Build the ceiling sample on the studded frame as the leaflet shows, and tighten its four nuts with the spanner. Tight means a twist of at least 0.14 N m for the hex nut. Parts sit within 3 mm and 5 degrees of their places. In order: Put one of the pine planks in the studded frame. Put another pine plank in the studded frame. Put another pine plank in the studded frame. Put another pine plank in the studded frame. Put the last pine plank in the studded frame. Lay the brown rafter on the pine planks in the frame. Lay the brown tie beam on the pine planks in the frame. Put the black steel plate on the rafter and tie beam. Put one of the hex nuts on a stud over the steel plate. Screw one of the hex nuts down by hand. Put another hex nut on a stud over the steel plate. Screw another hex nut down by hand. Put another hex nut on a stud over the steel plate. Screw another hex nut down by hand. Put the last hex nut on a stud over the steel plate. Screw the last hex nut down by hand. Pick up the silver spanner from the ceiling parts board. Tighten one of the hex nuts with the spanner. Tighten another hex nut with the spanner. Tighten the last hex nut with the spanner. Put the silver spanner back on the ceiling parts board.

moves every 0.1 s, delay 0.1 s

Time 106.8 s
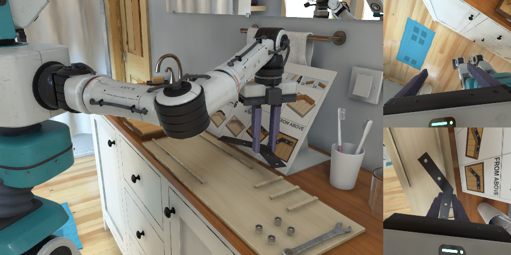C521 R541589443501600499598499521031e497544388 L337557544500600500591500458128e268516528

R470500546501496501500
R471500546500496501500
R471500545500496501500
R471500545501496501500
R471499545501496500500
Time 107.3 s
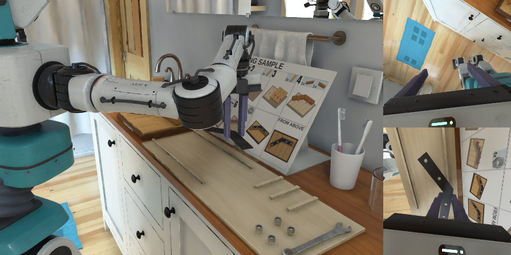C521 R525589468500600499596500528031e505544402 L337557544500600500591500458128e268516528

R471499545500496500500
R471500546500496501500e511499540
R471500546501496501500e509497541 Le500502502
R471499545501496500500
R472499545501496500500
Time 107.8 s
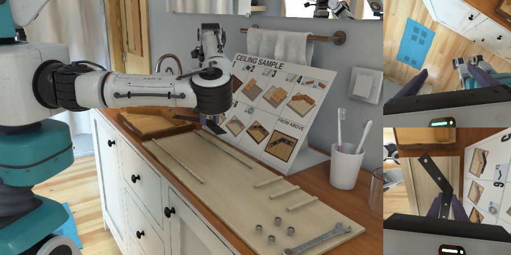C521 R509589494500600500593500536031e511544425 L337557544500600500591500457128e268516529

R472500545500497500500
R471500545500497500500
R470499545501496500500e494496546
R471499545501496500500e491494544
R472499545501496500500
